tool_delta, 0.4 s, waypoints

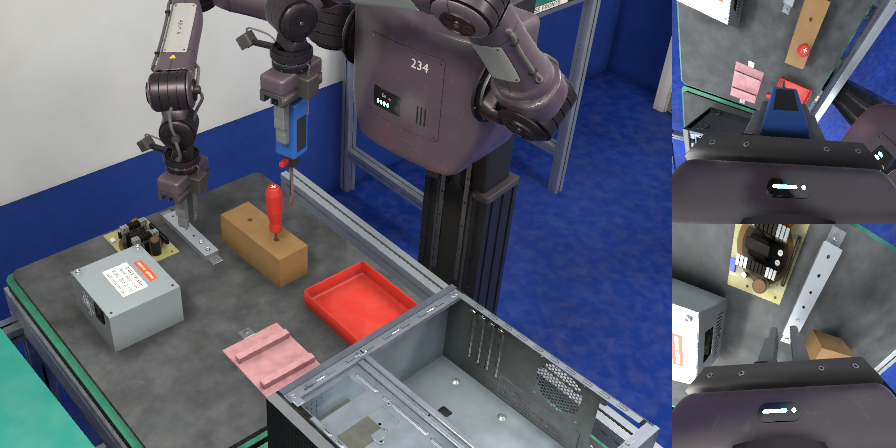R -274 1093 1442, -1 100 0, 42 1 91, 17. L -60 816 1327, -1 100 -2, 56 2 83, 42. Base. Camera 1183, 1 61 79, 100 -2 0

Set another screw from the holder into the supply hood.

R489527548500500494500 L500499499500500500490 B500500500
